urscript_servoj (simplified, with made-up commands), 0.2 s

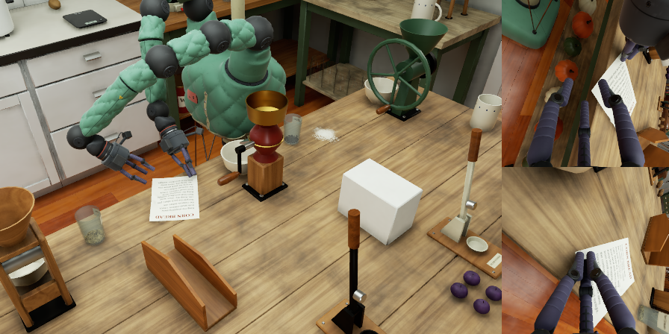R joints -28 41 74 47 84 27 -53, 406 291 17, 0 77 -64, -1 64 77, 6. L joints -1 78 12 44 -36 96 81, 528 195 15, -62 38 -68, -58 35 73, 46. Torso joints 267. Camera 979 1318 958, -49 -61 -62, -78 63 0
right: servoj([-0.4861, 0.7194, 1.2850, 0.8170, 1.4693, 0.4686, -0.9195])
right: rq_move(239)
left: servoj([-0.0142, 1.3600, 0.2019, 0.7720, -0.6314, 1.6741, 1.4054])
left: rq_move(140)
set_torso([0.267])

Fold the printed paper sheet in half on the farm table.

right: servoj([-0.4850, 0.7238, 1.2836, 0.8212, 1.4637, 0.4626, -0.9156])
right: rq_move(234)
left: servoj([-0.0085, 1.4160, 0.1866, 0.7286, -0.6374, 1.6896, 1.4000])
